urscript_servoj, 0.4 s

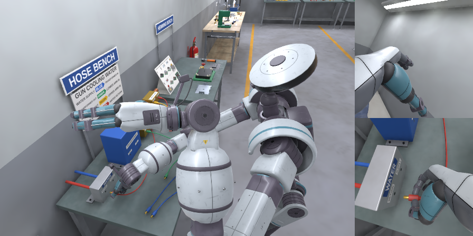R joints 79 -10 -69 62 26 -94 173, 805 277 51, 53 43 -73, -6 -84 -54, 2, tips 23 41 133, 30 71 135, 9 56 79. L joints 71 65 8 130 33 -92 94, 569 493 754, 95 -16 -28, -27 -87 -41, 119, tips 21 14 152, 30 -130 154, 6 -130 154. Torso joints 508. Base. Camera 255 886 1058, 23 -79 -57, -97 -26 -4
servoj([1.3703, -0.1714, -1.2063, 1.0793, 0.4505, -1.6409, 3.0184]) # right
rq_move(250) # right
set_thumb([0.023, 0.041, 0.133]) # right
set_index([0.030, 0.071, 0.135]) # right
set_middle([0.009, 0.056, 0.079]) # right
servoj([1.2479, 1.1265, 0.1400, 2.2661, 0.5818, -1.6099, 1.6341]) # left
rq_move(0) # left
set_thumb([0.021, 0.014, 0.152]) # left
set_index([0.030, -0.130, 0.154]) # left
set_middle([0.006, -0.130, 0.154]) # left
set_torso([0.508])
set_base([0.000, 0.000, 0.0000])

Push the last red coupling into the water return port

servoj([1.3697, -0.1891, -1.1908, 1.0377, 0.4348, -1.6332, 3.0209]) # right
rq_move(255) # right
set_thumb([0.027, 0.050, 0.129]) # right
set_index([0.028, 0.063, 0.131]) # right
set_middle([0.009, 0.056, 0.077]) # right
servoj([1.2441, 1.1257, 0.1419, 2.2660, 0.5809, -1.6086, 1.6337]) # left
set_base([0.000, 0.000, 0.0002])
